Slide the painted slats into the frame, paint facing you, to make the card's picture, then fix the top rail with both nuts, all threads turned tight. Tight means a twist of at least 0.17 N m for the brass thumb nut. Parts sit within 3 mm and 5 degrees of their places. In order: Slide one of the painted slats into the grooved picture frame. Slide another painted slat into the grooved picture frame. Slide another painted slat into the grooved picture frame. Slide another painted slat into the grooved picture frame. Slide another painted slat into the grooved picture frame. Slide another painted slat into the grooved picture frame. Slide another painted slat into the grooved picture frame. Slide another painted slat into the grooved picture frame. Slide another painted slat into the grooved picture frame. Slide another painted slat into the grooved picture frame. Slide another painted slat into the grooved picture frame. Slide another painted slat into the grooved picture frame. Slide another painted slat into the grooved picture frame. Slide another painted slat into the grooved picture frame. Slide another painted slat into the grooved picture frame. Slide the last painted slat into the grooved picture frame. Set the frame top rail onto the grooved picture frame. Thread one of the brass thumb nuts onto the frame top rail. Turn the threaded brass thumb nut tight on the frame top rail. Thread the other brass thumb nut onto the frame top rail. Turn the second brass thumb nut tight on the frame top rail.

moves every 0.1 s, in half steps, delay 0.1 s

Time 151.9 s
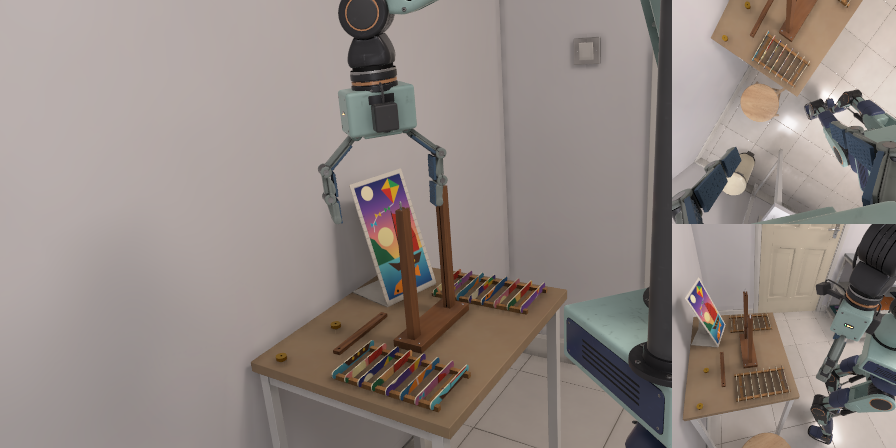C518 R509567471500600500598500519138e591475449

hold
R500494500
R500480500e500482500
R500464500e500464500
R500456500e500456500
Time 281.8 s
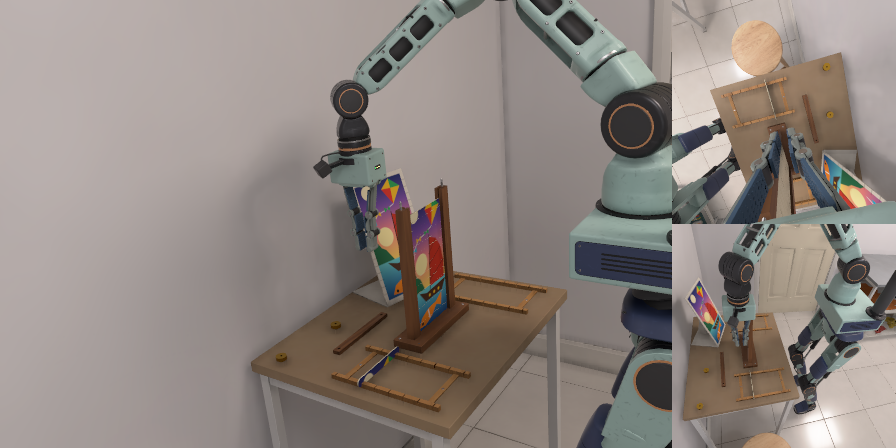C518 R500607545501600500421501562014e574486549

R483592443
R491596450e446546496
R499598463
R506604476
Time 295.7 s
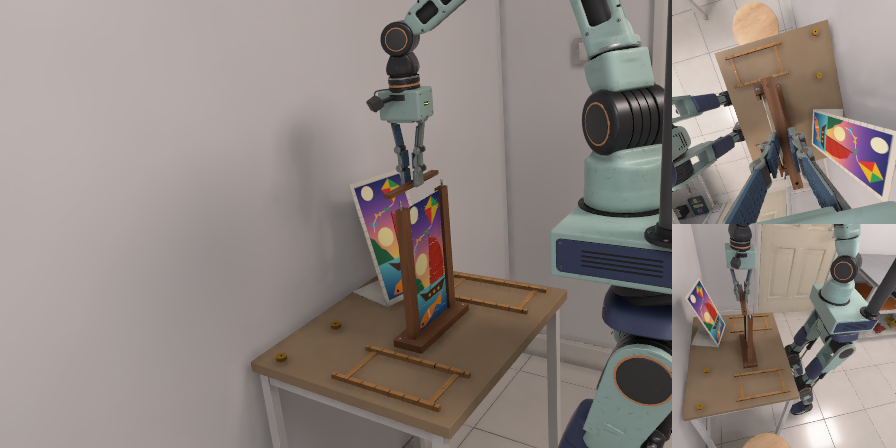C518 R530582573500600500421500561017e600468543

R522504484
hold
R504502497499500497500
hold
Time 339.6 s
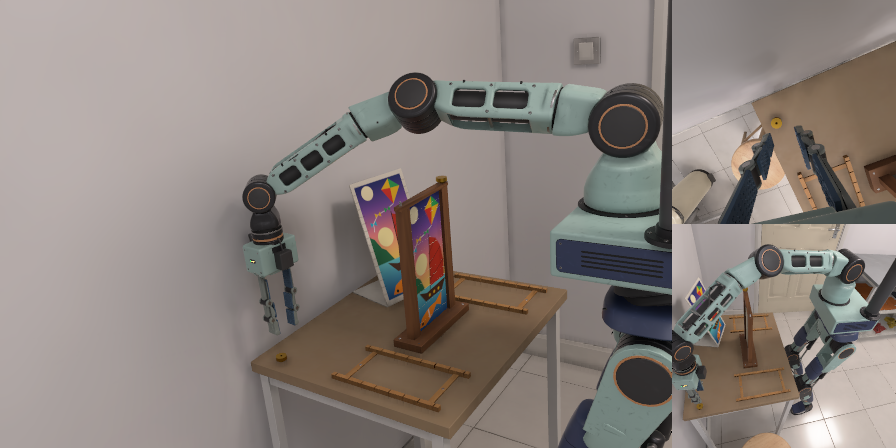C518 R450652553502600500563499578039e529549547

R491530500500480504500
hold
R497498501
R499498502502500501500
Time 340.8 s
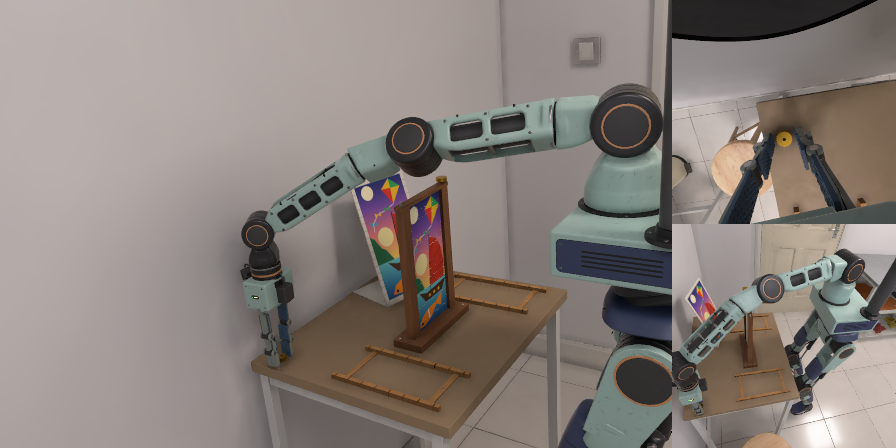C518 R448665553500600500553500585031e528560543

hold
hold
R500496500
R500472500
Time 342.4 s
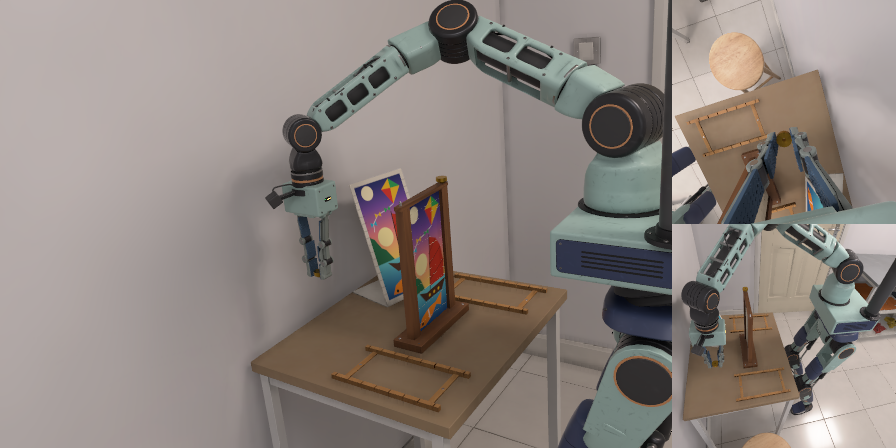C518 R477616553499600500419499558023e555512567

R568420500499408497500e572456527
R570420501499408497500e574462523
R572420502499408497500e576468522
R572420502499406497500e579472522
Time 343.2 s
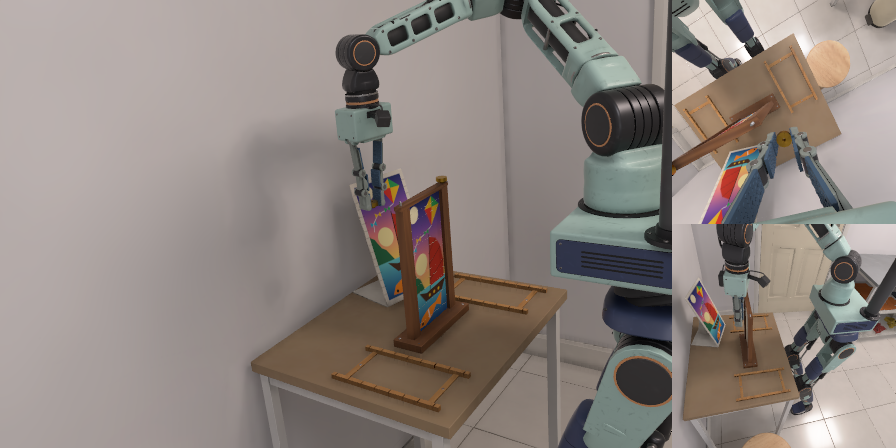C518 R508583553499600500427500431023e589495577

R557476503499440497500e553510519
R538504500499452497500
R521522500499462497500
R509520500498478499500
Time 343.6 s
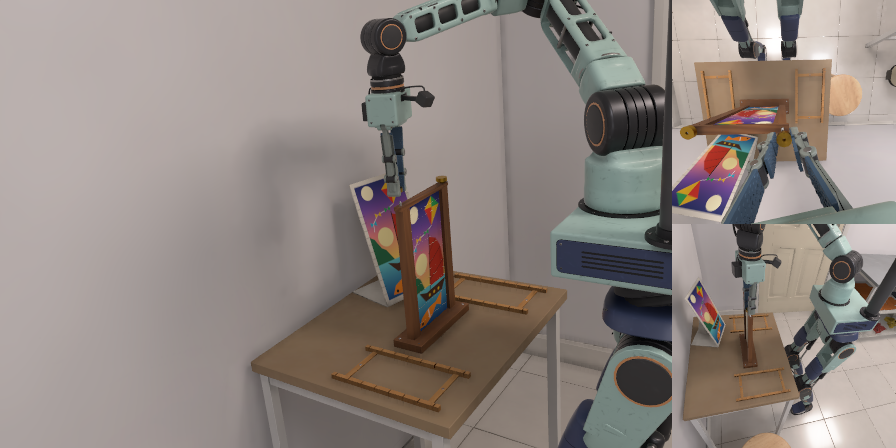C518 R519580554500600500463500407023e601497581

R502508501
hold
R500500500500500500500
hold
R501502498
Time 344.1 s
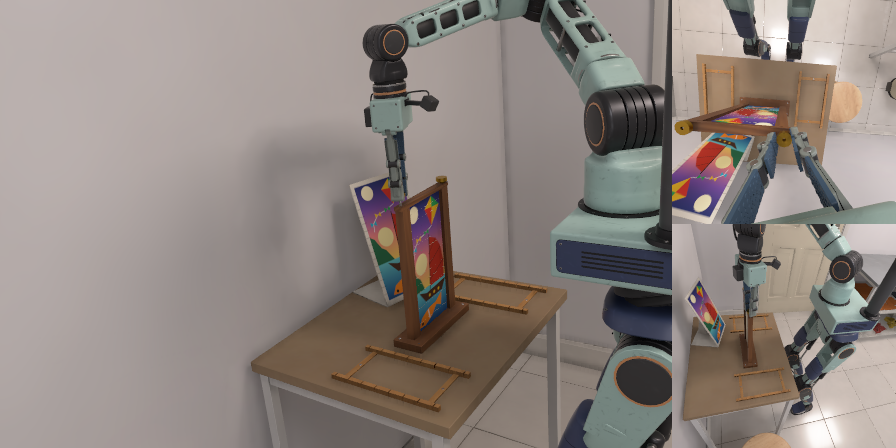C518 R520582554500600499469500405023e602499583

R503506499500498500500
hold
hold
hold
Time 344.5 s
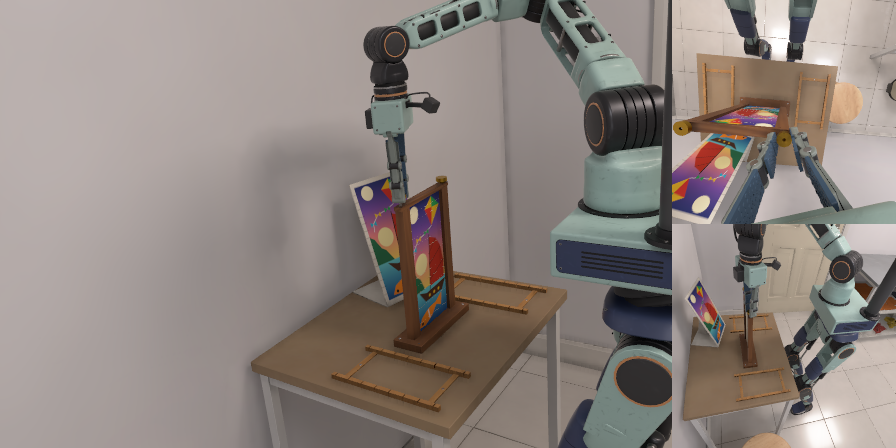C518 R520583554500600499470500405023e602499583

R501504498
R501510498
R500512500
R500512500500506500500
R500508500500544500500
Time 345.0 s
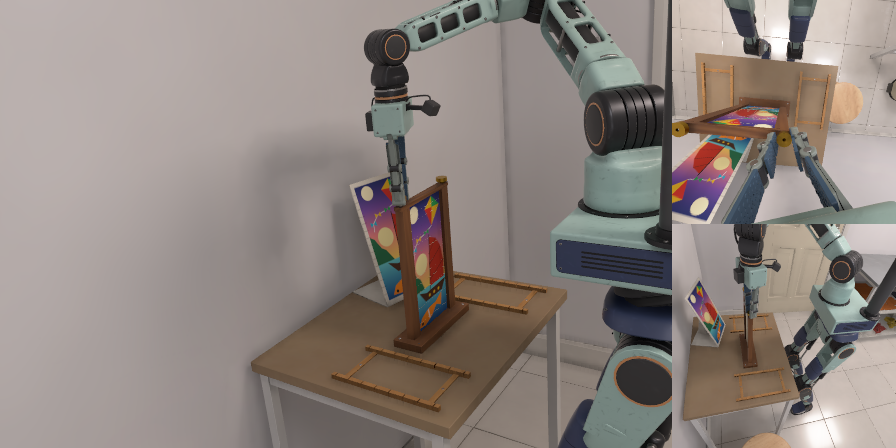C518 R520584554500600500470500405023e602499583

R501504498500586500500
R501504498501608498500e497452462
R499504497501610498500
R499502497500612500500
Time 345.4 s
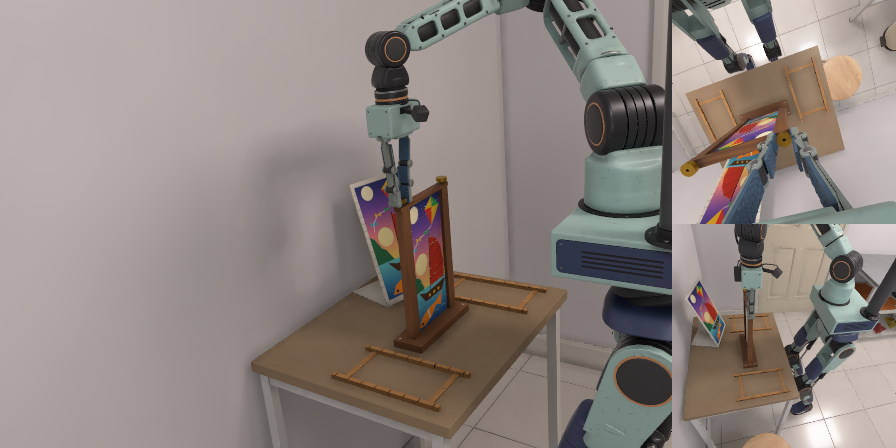C518 R520585554500600500419500441023e601490575

R501502498500610500500
R498502499500612500500e492458451
R498502499500610500500
R500502500500612500500
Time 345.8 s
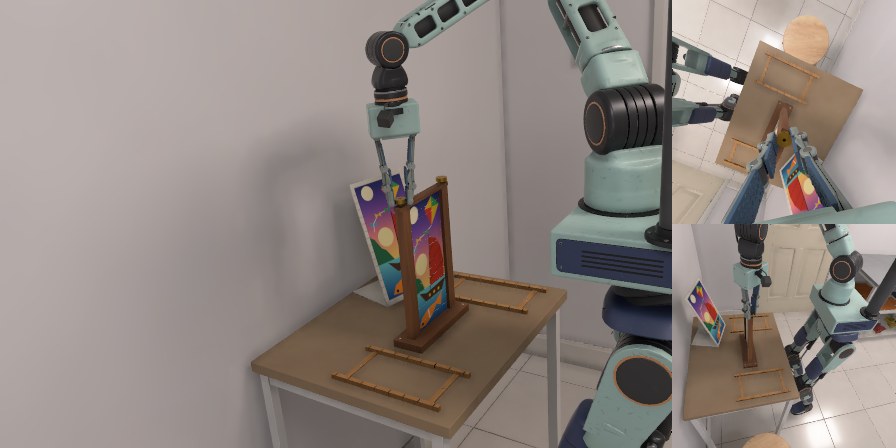C518 R520585553500600500402500518023e600480565

R500502500500612500500
R500502500500610500500e486472450
R500502500500610500500
R500502500500608500500
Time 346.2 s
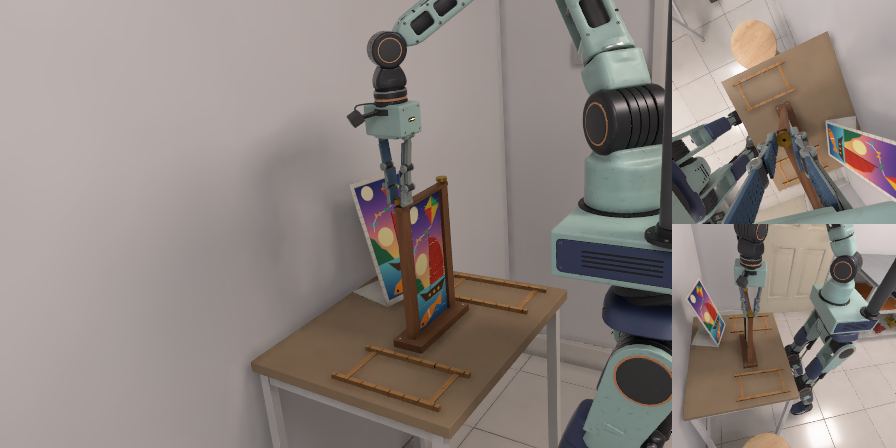C518 R520585554500600500439500580023e598475556

R500502500500610500500
R500502500500610500500
R500502500500610500500e489490469
R500502500500610500500
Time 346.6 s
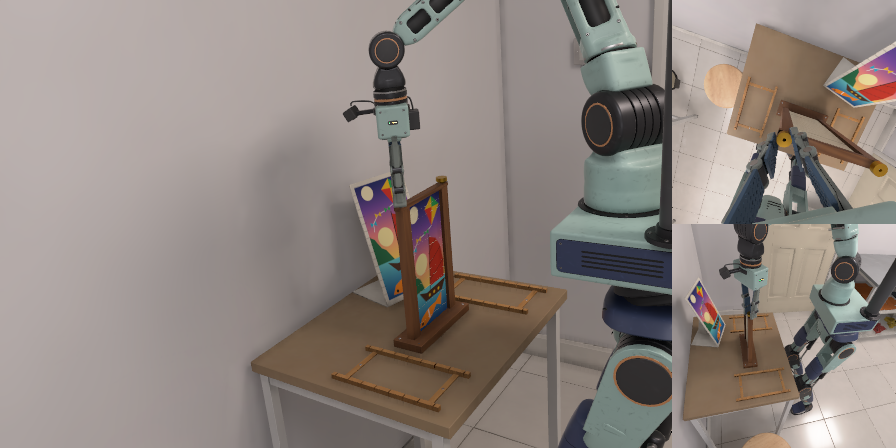C518 R520585554500600500527500596023e595470544

R500500500498610499500
R500500500500608500500
R500500500500608500500
R500500500500608500500
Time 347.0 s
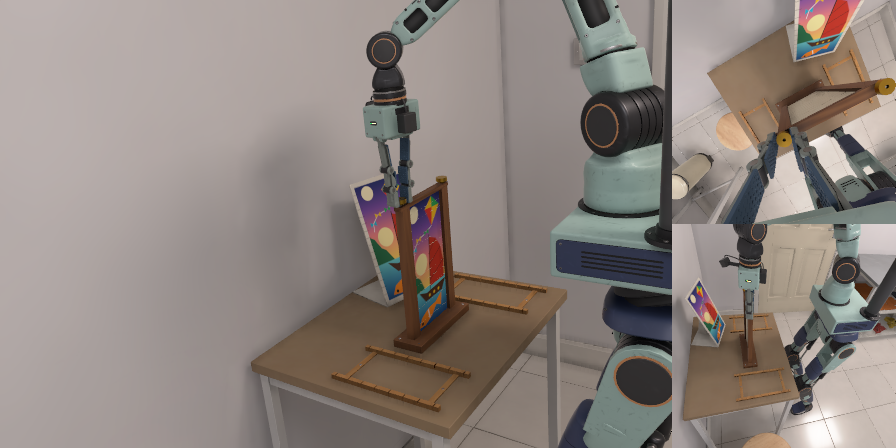C518 R520585554501600500584500554023e593469539

R501500498500608500500e496494482
R501500498500610500500
R501500498500610500500
R501500498500608500500
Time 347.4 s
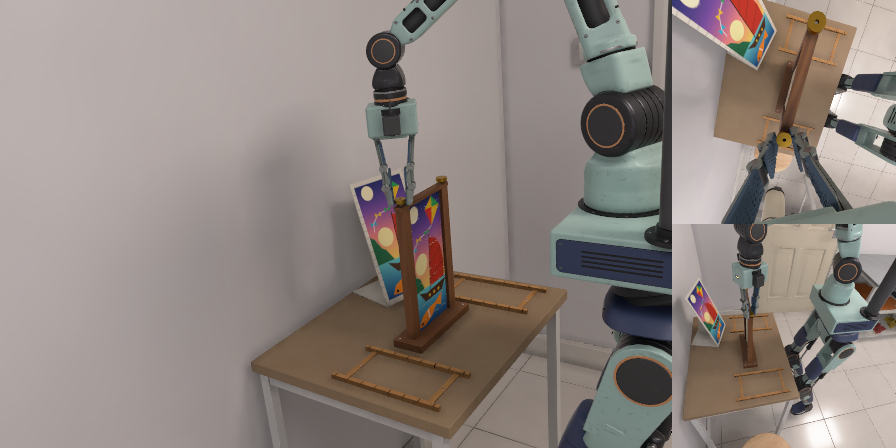C518 R520585554501600500597499476023e591467535

R501500498500610500500
R501500498500612500500
R501500498500602500500
R501500498500564500500
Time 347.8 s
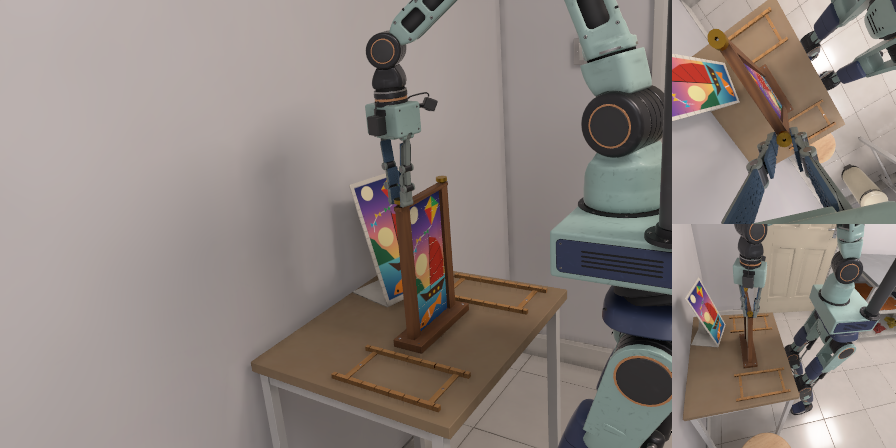C518 R520585554500600500549499413023e590467531

R501500498500522500500
hold
hold
R500500500500500500510
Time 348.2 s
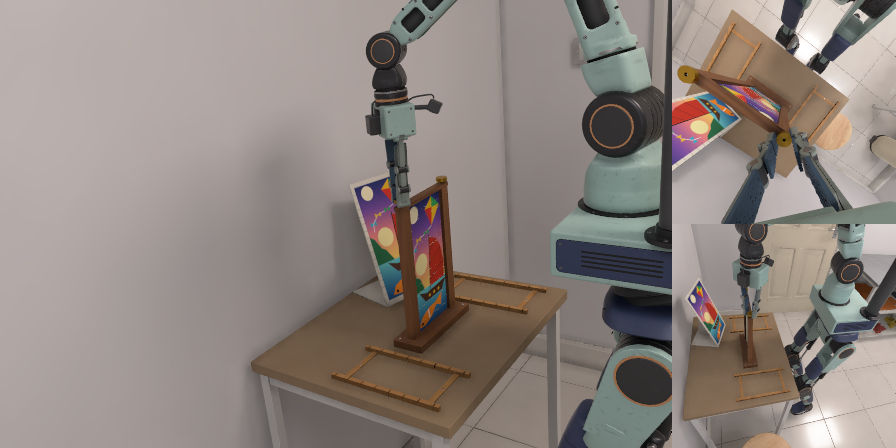C518 R520585554500600500522500402023e590466530

R500500500500500500508
hold
hold
R500500500500474500500e504500509
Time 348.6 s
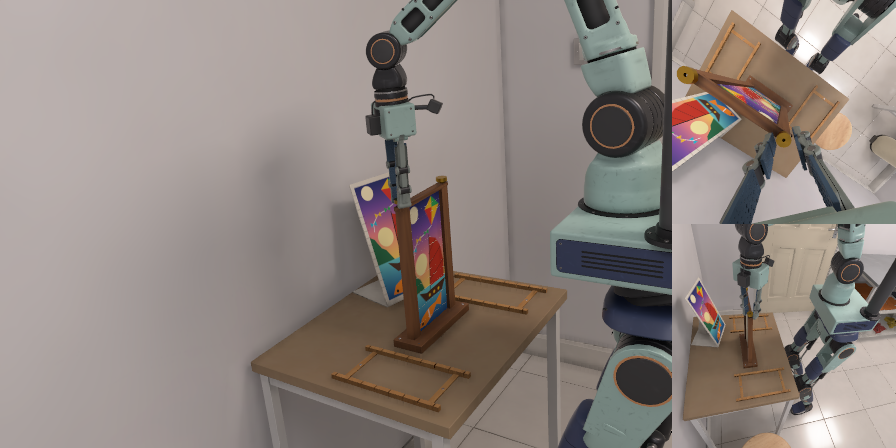C518 R521585554500600500521500402031e590467530

R500500500500430500500
R500500500500400500500
R498500499500392500500
R500500500500390500500
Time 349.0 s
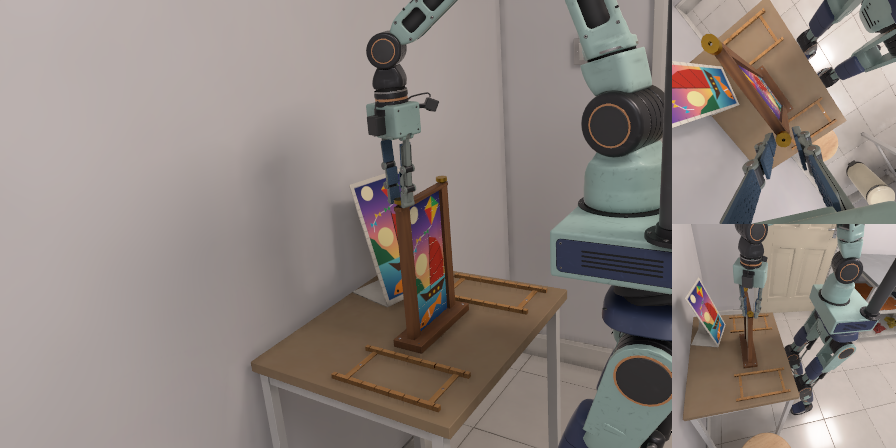C518 R520585554500600500569500428031e591467533

R500500500500392500500e508504520
R500500500500392500500
R500500500500390500500
R500500500500390500500
